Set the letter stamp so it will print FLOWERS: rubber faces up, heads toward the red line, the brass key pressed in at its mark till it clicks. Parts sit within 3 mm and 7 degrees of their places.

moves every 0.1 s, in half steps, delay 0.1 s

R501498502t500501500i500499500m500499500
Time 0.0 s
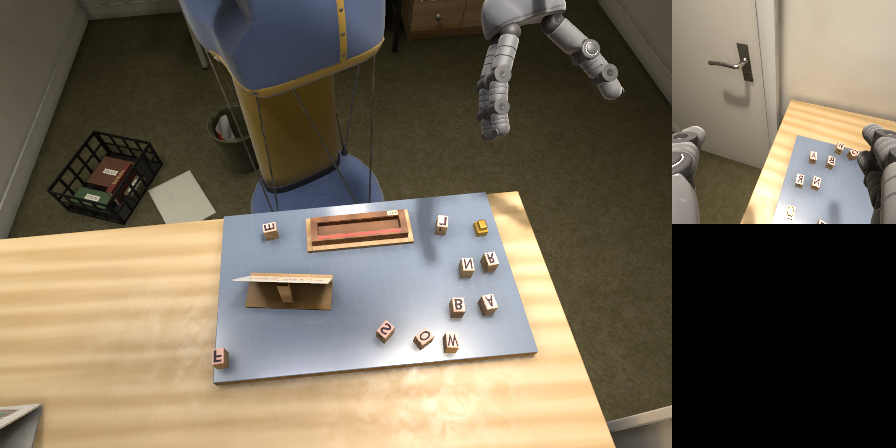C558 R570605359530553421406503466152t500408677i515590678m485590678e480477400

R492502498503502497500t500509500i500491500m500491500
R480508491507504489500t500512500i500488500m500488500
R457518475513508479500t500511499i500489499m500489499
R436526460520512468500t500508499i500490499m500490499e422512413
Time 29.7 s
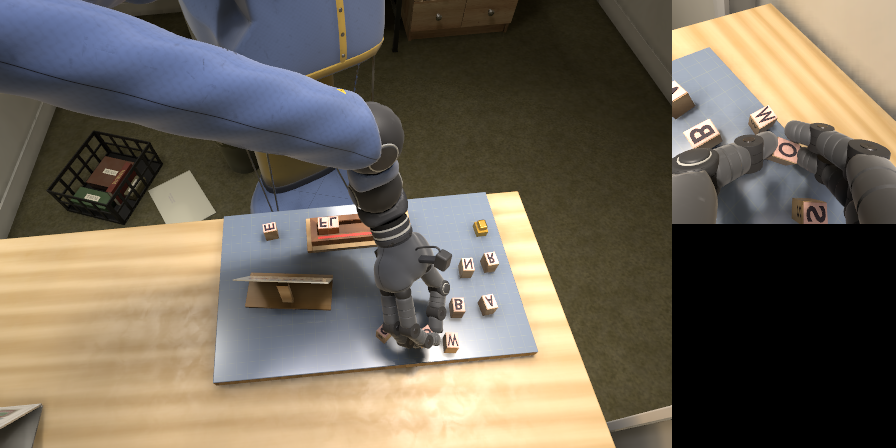C558 R531673303533575443434475429011t500482675i515510674m485522678e421539323

R478456558508550492500t500507498i500502501m500488497
R473470559510556492500t500506498i500502501m500489497e590452530
R470480559510560492500i500502501m500487496e593458531
R466482564512566493500t500505498m500490497e593464533
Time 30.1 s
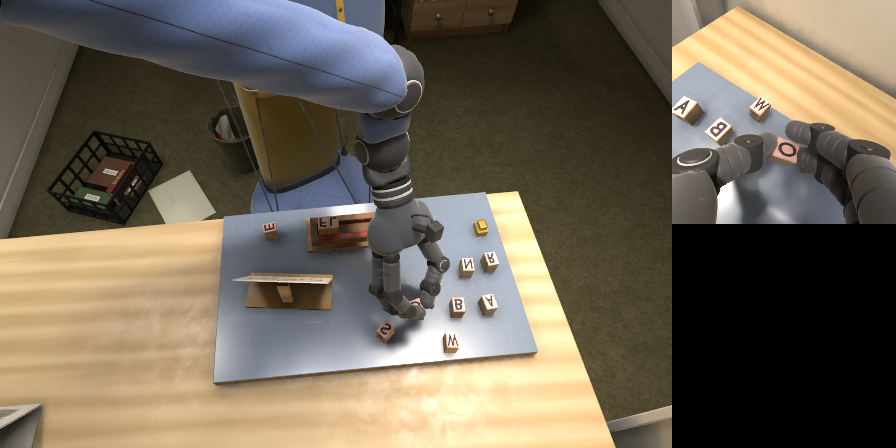C558 R526665313520577439414484452012t500482676i515511675m485522679e434529328

R465484570512572493500i500502501e590464536
R464486574512578493500t500504499m500491497e590458544
R463486576514582495500m500490497e595438566
R461488575512584501500i500501500e596424581
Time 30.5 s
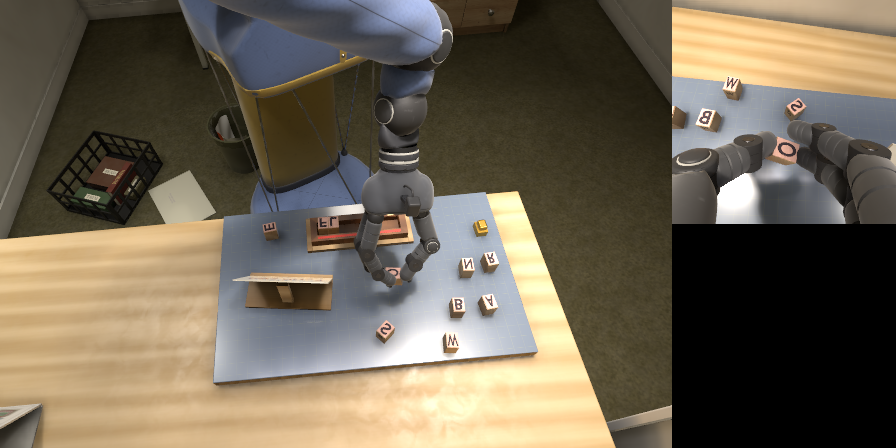C558 R518662326496582442400494498014t500481676i515513676m485522679e452520337

R462490573513584505500t500505498m500489497e576454559
R464494572512582509500m500491497e556488532
R464498565511582513500e553496527
R467502562510578519500m500491497e555510517
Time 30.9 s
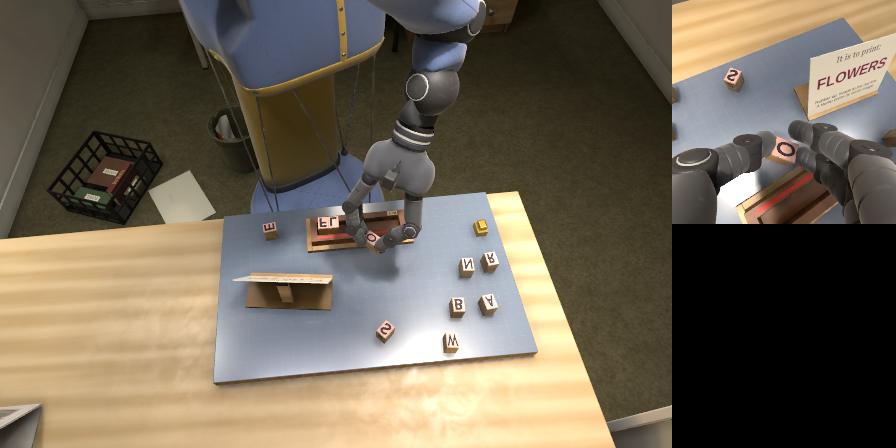C558 R509660341466585460416491553015t500480676i515513676m485521679e467509349

R469502560507574524500t500506498m500490497e560518514
R473512551506564526500e561526511
R480524540505548522500i500499500e554540499
R488534526505532515500e539548485
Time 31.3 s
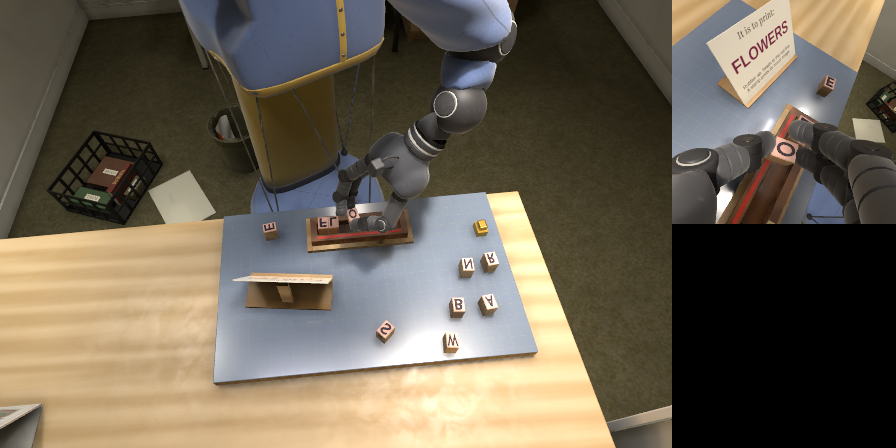C558 R501661353440579488455479587015t500480676i515514676m485521679e478511353

R493536513e525544481
R499526504e515530487
Re508516494
R501500504
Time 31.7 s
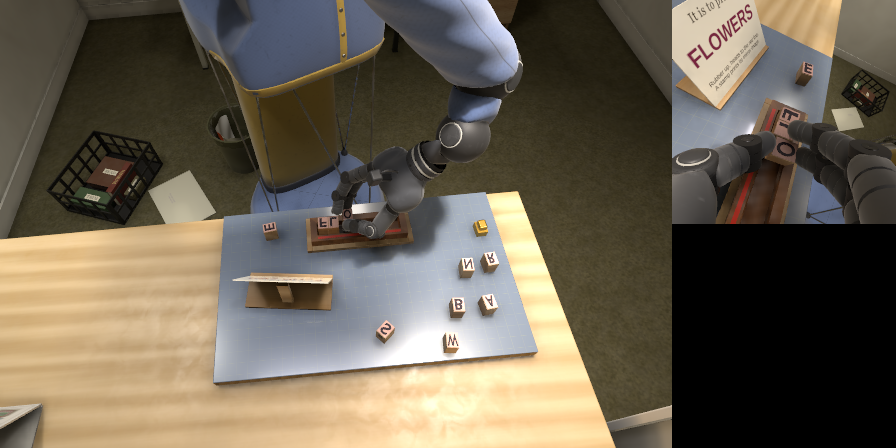C558 R499668357434575499470475592014t500480676i515513676m485521679e483518351

Ri500501500m500491497
Rt500505498
Rt500505499
hold
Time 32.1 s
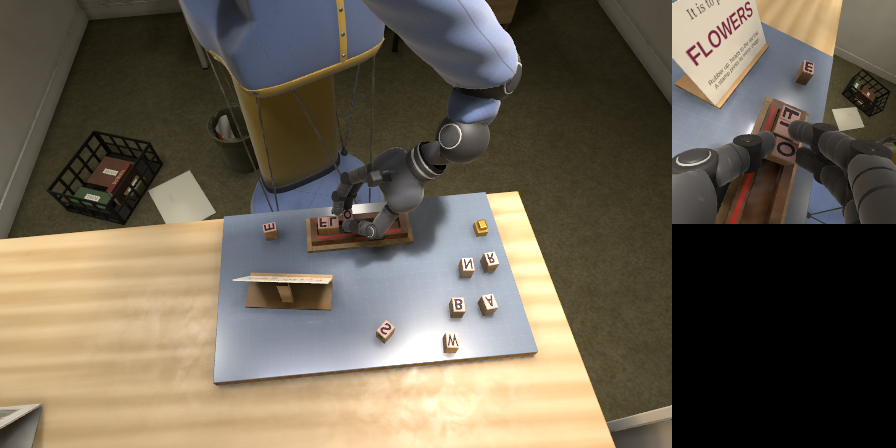C558 R499668357434575499469475592015t500480676i515513676m485521679e483519350

R498498501
R494498501500500502500
R492498500
R492498498501500502500t500505498m500492497
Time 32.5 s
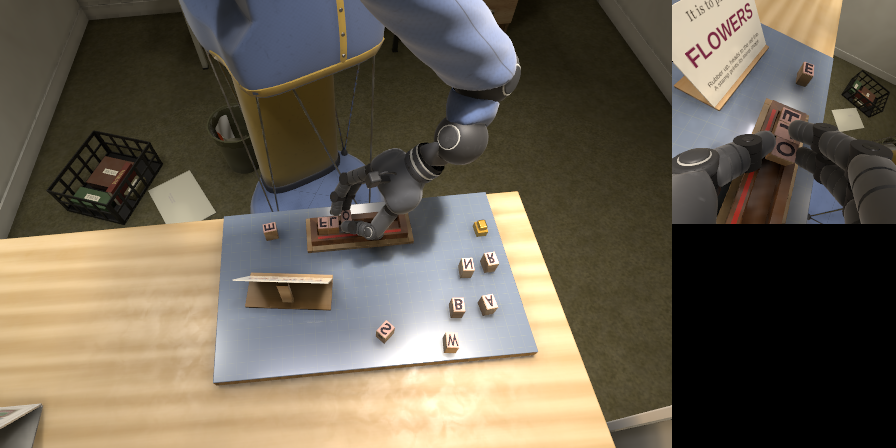C558 R498669356434575499470475592015t500480677i515514676m485521679e483519350

R494502501t500504499i500501501
R498506501
R500508502m500493498
R501508502
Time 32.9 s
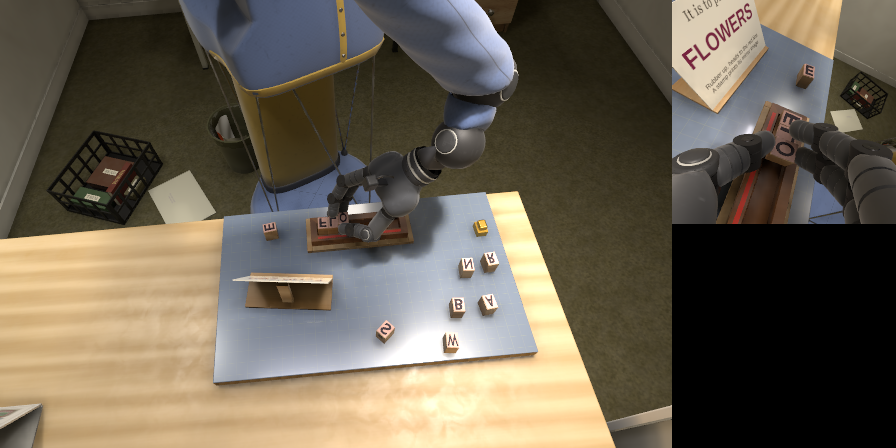C558 R497670356433574499470474592016t500479677i515515677m485521678e483520350

R499508504t500504498i500501500
R499506504t500503499m500494498
R496504501
R494502501t500504499m500493498
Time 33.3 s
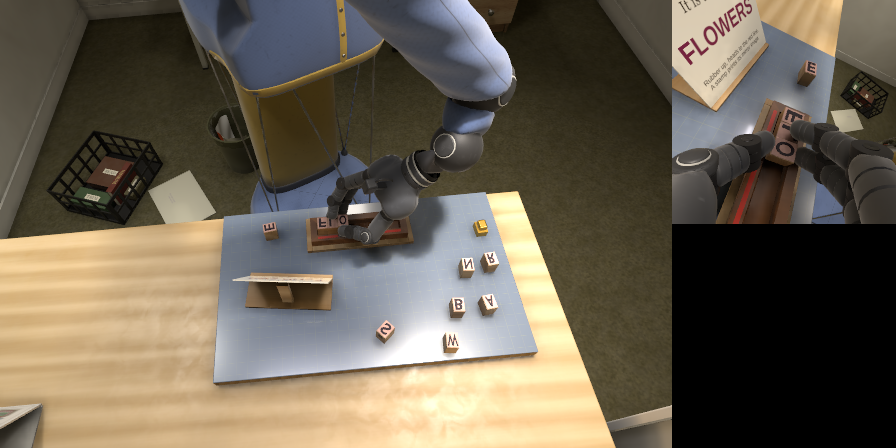C558 R497672356433574499470474592016t500479677i515515677m485521678e484521349

R495502503t500505498i500499500
R499504504
Rm500493498
hold
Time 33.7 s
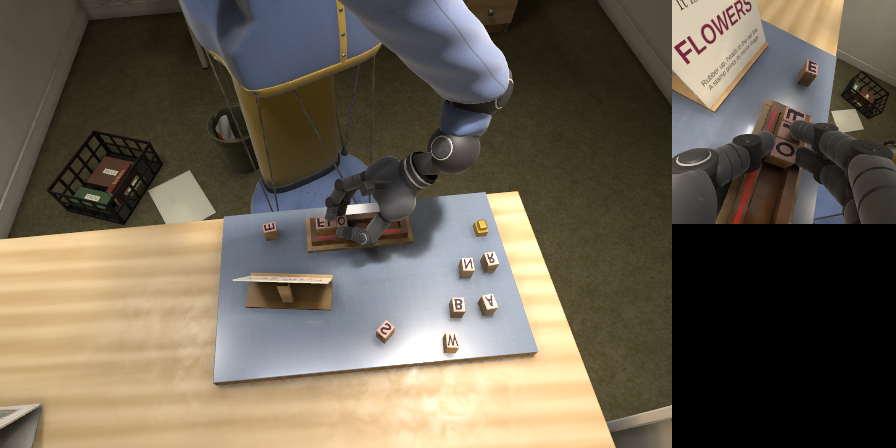C558 R496673356433574499470474592016t500480677i515515677m485521678e483522348

Rm500492498
hold
Rt500504499m500494498
Rt500501500m500498500
Rt500499500i500501500m500501500
Rt500498500i500502500m500502500
Rt500497500i500504500m500503500
Rt500496500i500505501m500504500
Rt500496500i500509501
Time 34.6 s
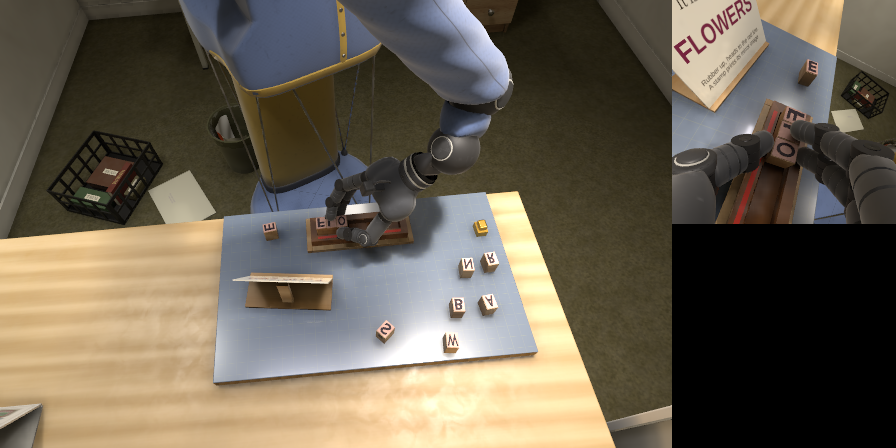C558 R496673356433574499470474592020t500478677i515516677m485524679e483522348

Rm500501500
Rm500499499
hold
R500496502t500498499i500502500m500501499
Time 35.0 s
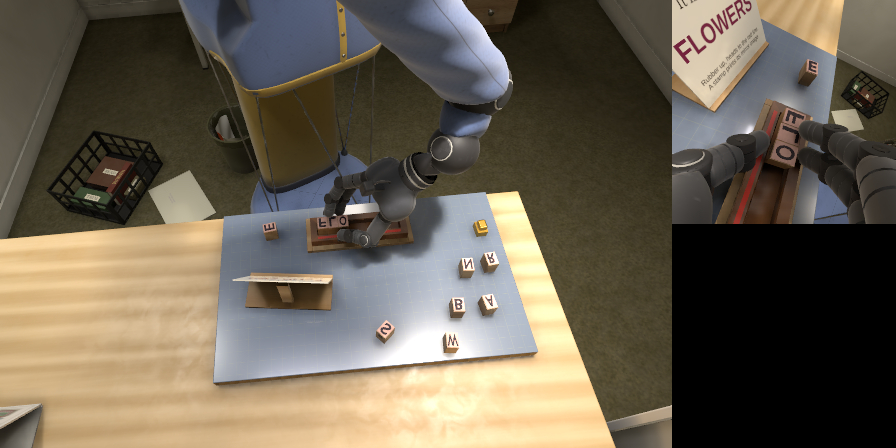C558 R496673356433574499470474592029t500474677i515525678m485526678e483522348

R500480502t500498500
R502462500499500498500m500501500
R510448492489502487500
R516446483479502474500e427440505
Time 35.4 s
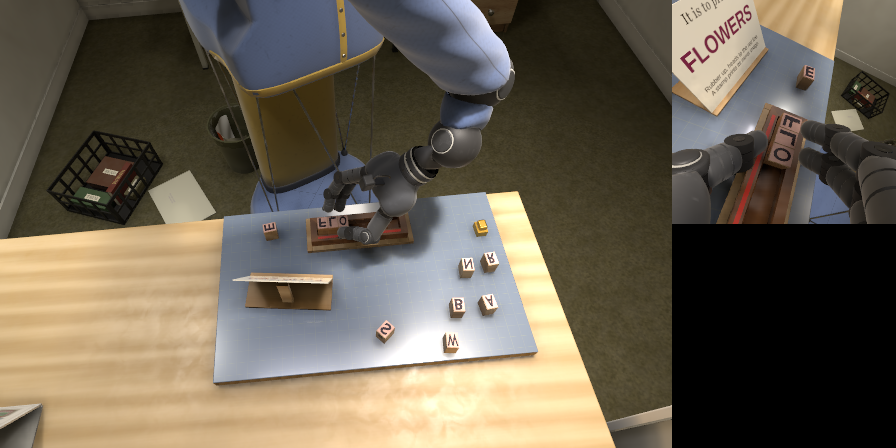C558 R496668356434575498469475592032t500472677i515526678m485526678e481519349

R523454471470504460500e402440499
R530468462467504449500e385452491
R535480457466506443500
R538488454467508441500
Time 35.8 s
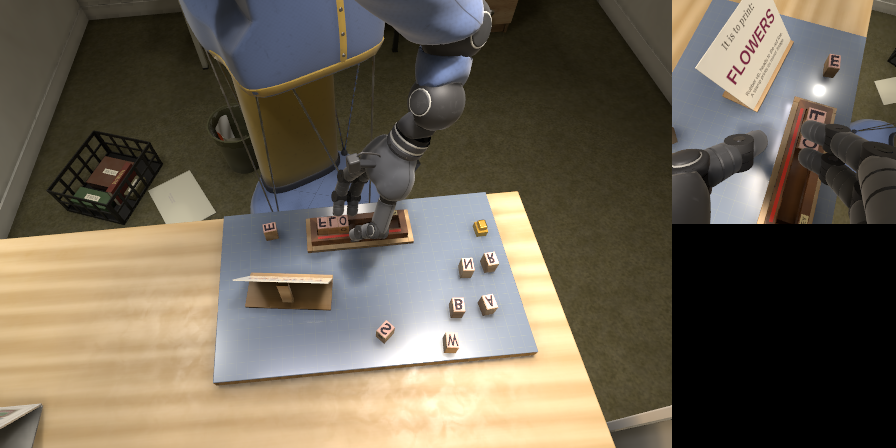C558 R502660348460590482469505595032t500472677i515526678m485526678e462507349

R541492448471512440500
R544494445476514437500e374520461
R547498439482514436500e365540453
R550502436491514436500e356564447
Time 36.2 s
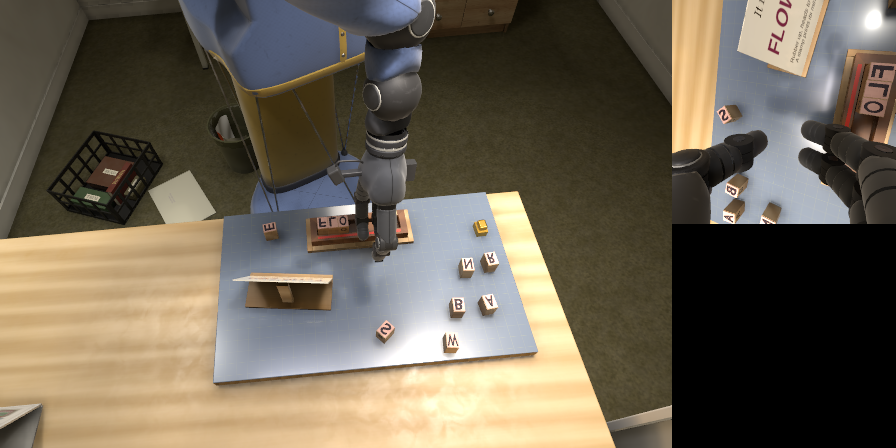C558 R512659336498594466486533593032t500472677i515526678m485526678e438507343

R551506432501516436500e349588443
R552506428508516440500e349606443
R556510423521516445500e354618449
R559514417533516448500e369628456
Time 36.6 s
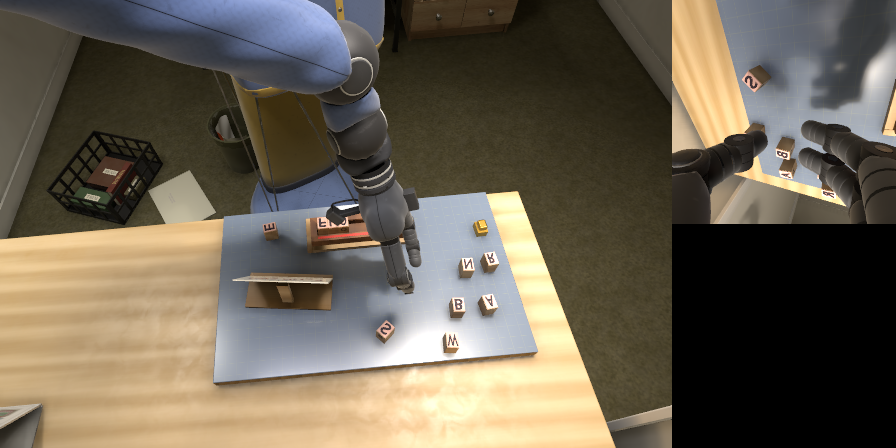C558 R524661322533589467511531594032t500472677i515526678m485526678e411521332

R559516416542514454500e398624463
R556520419548512462500e434614468
R549522432545508474500e458616467
R538526445542504481500e476612470
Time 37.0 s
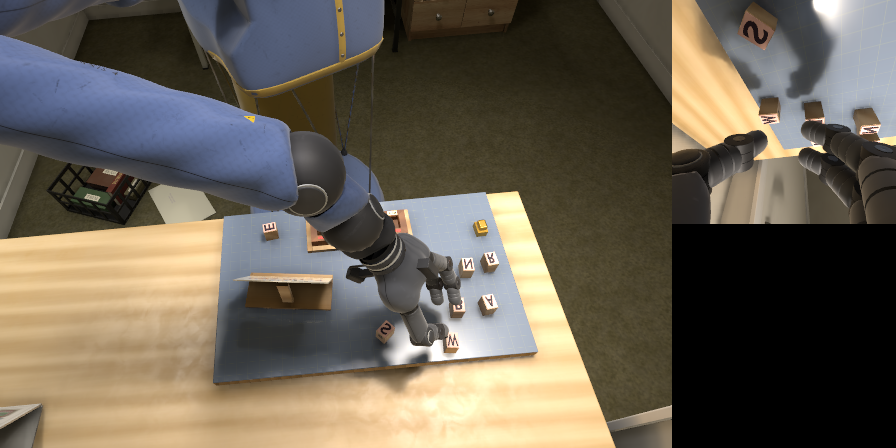C558 R537665305554583489526495596032t500472677i515526678m485526678e393544325

R522530468528502488500e491578479
R510528486512500495500e499546487
R504518501502500499500e504526493
hold
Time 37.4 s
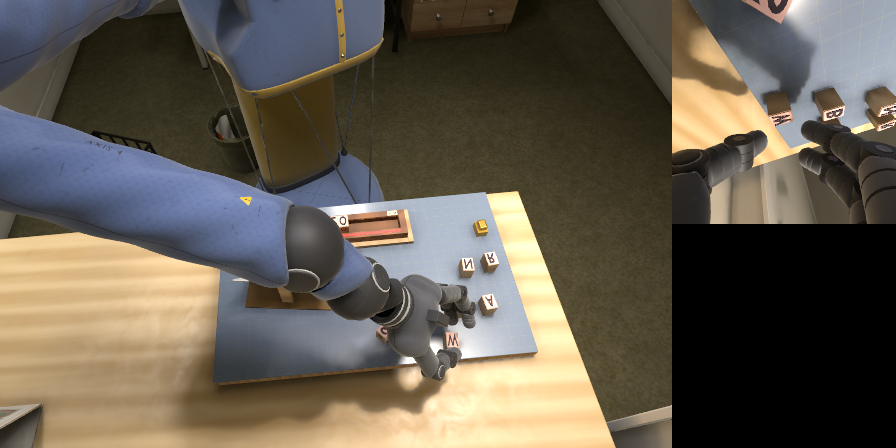C558 R541671299559581502527478594032t500472677i515526678m485526678e391559320

hold
hold
R501514502
R500526500
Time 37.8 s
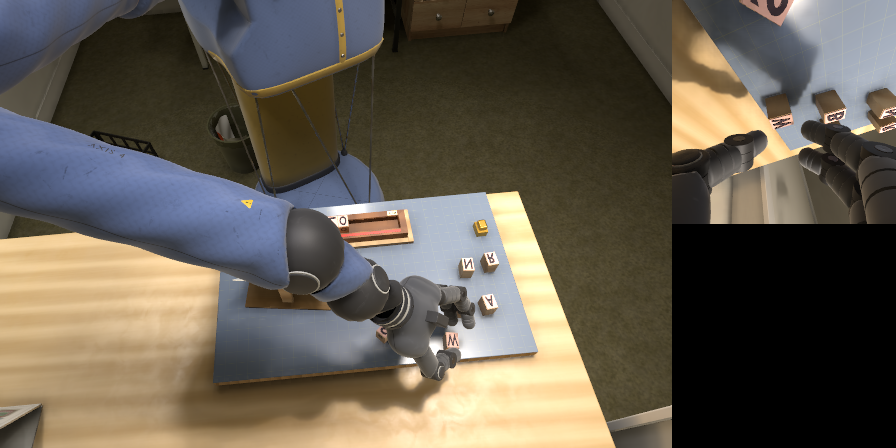C558 R541672300559581502527478594032t500472677i515526678m485526678e391560320

R500530502500502498500
R501522502500504498500
R501510504
R501500502500502500500
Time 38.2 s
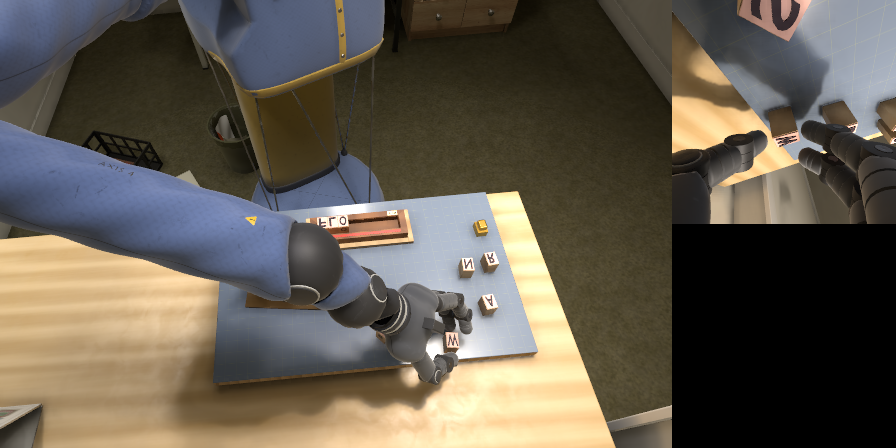C558 R541678299560580502528477593032t500472677i515526678m485526678e391564319

hold
hold
Rt500505500i500496500m500497500
Rt500506500i500495500m500496500
Rt500506500m500496500
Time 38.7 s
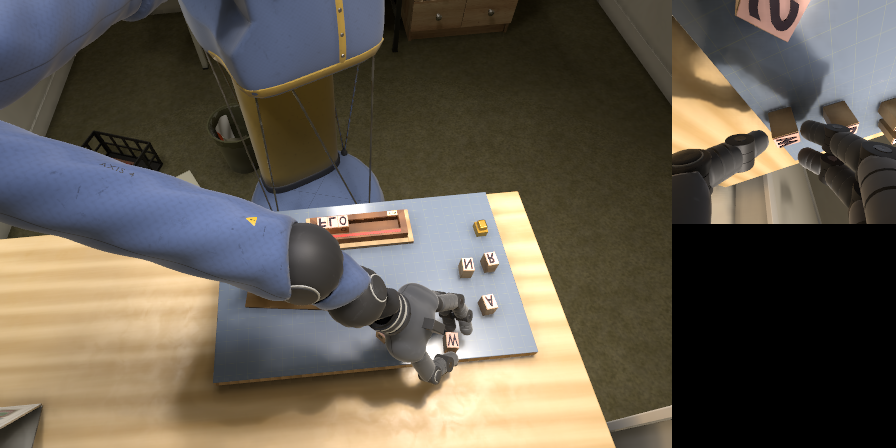C558 R541678299560580501529477593028t500474677i515525678m485525678e391564319

Rt500505500i500495500m500496500
Ri500495500m500496500
Rt500501500i500499500m500499501
Rt500509496i500494497m500496498
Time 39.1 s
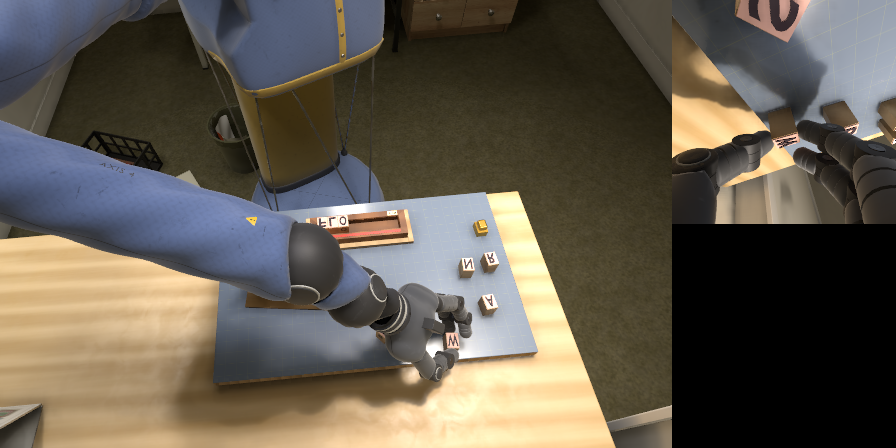C558 R541678299560580502529477593020t500479677i515522679m485520678e391564319

Rt500516493i500488495m500491496
R501494504t500516493i500487495m500490496
R501480504t500513495i500485495
R499462506498498500500i500483495e492480506
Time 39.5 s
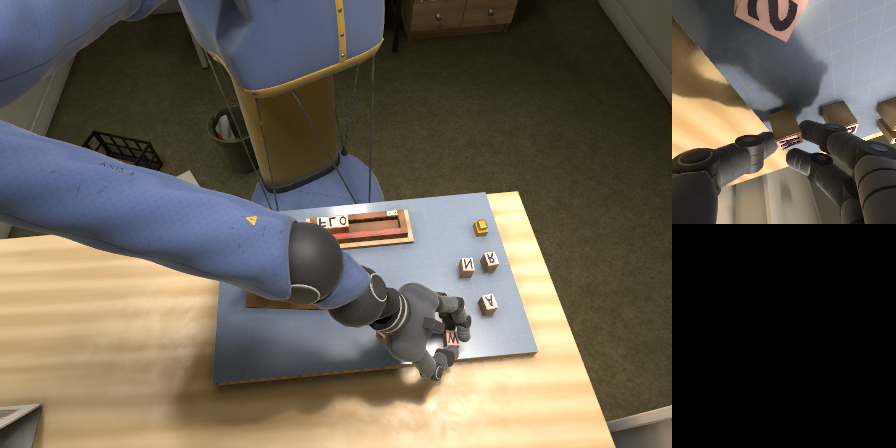C558 R541677300560580502529477593012t500483675i515523678m485512674e391564319

R484444525498494501500t500510496
R466436549500492502500t500509497m500500501
R446444580500494500500i500486495m500501500e432478527
R433462599502494500500t500508498i500487496m500502501e425486529
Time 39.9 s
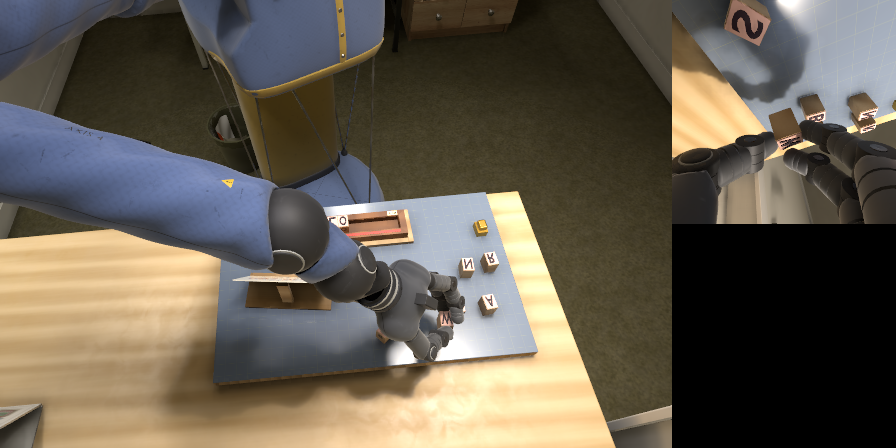C558 R536666306559580503526478594011t500483675i515523679m485510675e386558322

R428474610502494500500t500507498i500488496m500502501e418494532
R429480615501492502500t500506498m500503501e418498532
R429486617503492503500t500505498i500489497m500503501e422506533
R429488615504492501500t500504498i500490497m500503501e424508535
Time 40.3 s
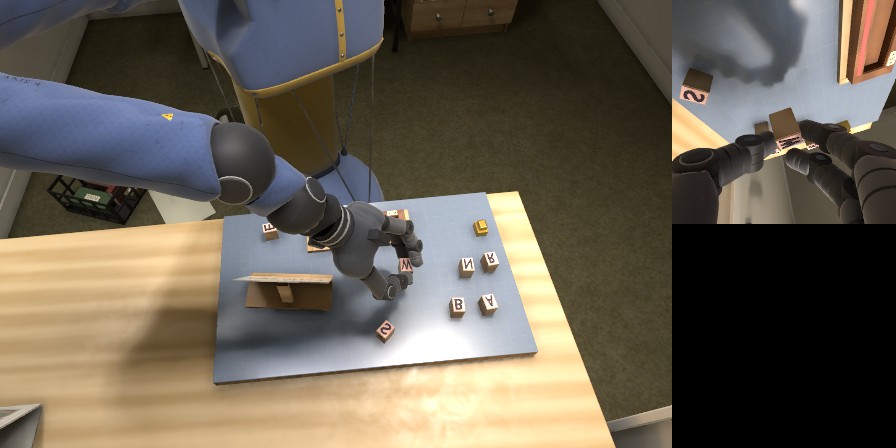C558 R523662326559580505522478595013t500483676i515523679m485512675e369555328

R430496613504494501500i500491497e424514535
R435502608503494503500i500489496e433524529
R450518589501494502500t500506498e446548518
R466528564501494502500t500507497i500488496m500499499e461556507
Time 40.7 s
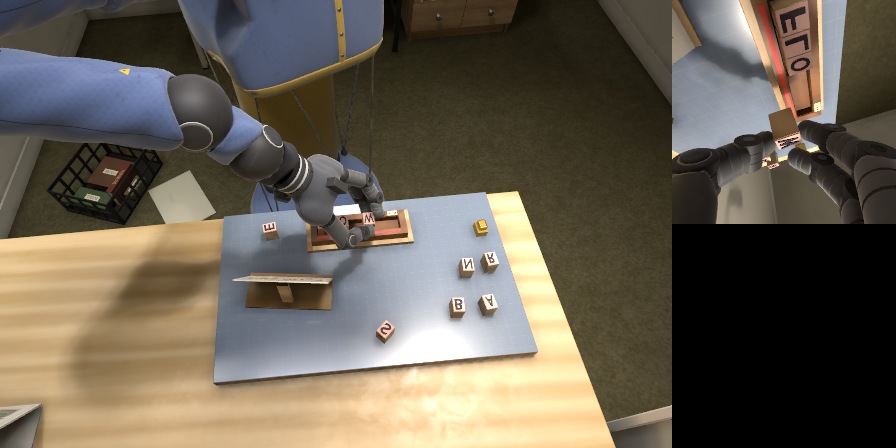C558 R506661351558581509518476595015t500481676i515522678m485515676e354558335

R483534535502496500500t500508497m500498499e481542502
R495532513t500509497i500487496
R499520504t500509497m500498500
hold
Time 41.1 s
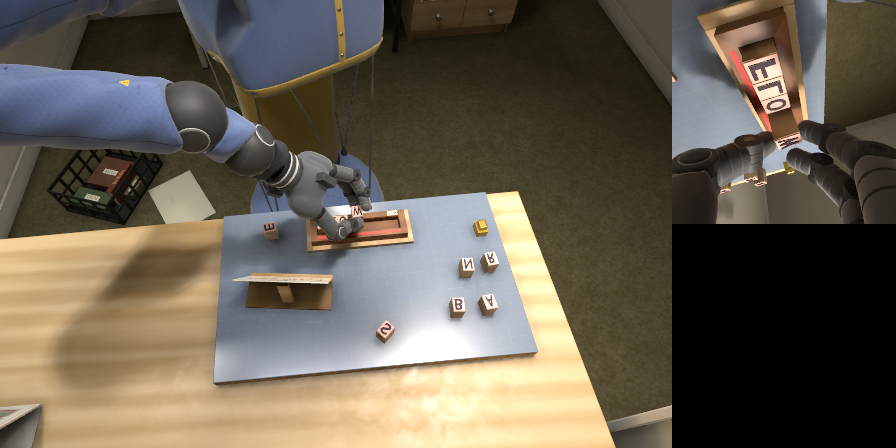C558 R503668357558581511516476596014t500482676i515522678m485514675e350566335

hold
Rt500508497
Rt500507498i500489496m500501500
R500500500502502500500t500506498
